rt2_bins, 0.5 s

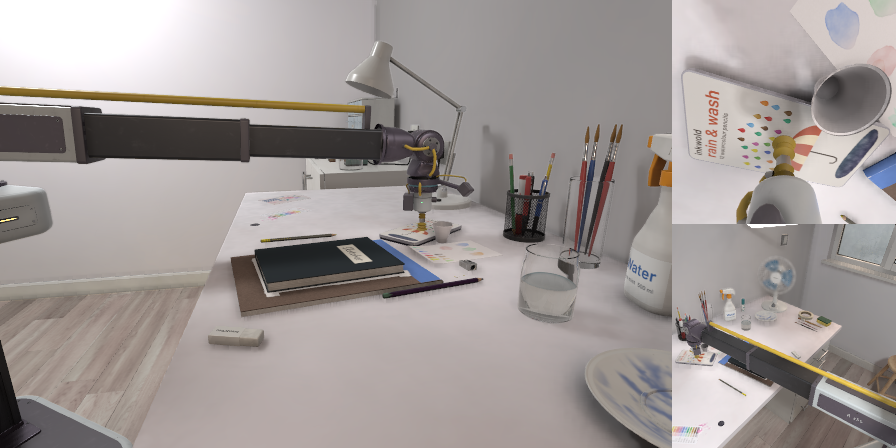R 829 580 1, 1 0 -100, 17 -99 0, 0. Camera 1026 -268 252, -42 87 -26, 90 43 -2

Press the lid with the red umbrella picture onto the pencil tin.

0 128 128 144 128 128 128 255
